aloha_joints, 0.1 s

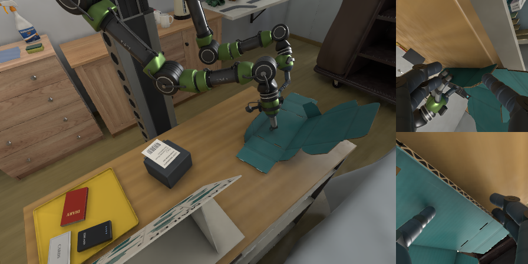R joints -29 34 72 -14 -87 -111, 612 110 855, -13 38 -92, -78 53 33, 77, tips 0 -46 145, 12 46 147, -12 50 146. L joints 30 8 104 34 -87 -142, 532 289 882, 15 -80 -58, 74 48 -47, 56, tips 0 37 146, 12 -36 147, -12 -36 147. Torso joints 574. Base. Camera 867 -492 1430, -52 46 -72, 71 70 -8
[0.525, 0.143, 1.818, 0.592, -1.524, -2.484, 0.45, 0.000, 0.037, 0.146, 0.012, -0.036, 0.147, -0.012, -0.036, 0.147, -0.510, 0.589, 1.262, -0.245, -1.512, -1.942, 0.61, 0.000, -0.046, 0.145, 0.012, 0.046, 0.147, -0.012, 0.050, 0.146, 0.574, 0.000, 0.000, 0.000]

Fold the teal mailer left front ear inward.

[0.531, 0.062, 1.885, 0.668, -1.530, -2.574, 0.44, 0.000, 0.037, 0.145, 0.012, -0.036, 0.147, -0.012, -0.036, 0.147, -0.506, 0.593, 1.236, -0.230, -1.507, -1.936, 0.62, 0.000, -0.050, 0.145, 0.012, 0.046, 0.146, -0.012, 0.046, 0.146, 0.574, 0.000, 0.000, 0.000]
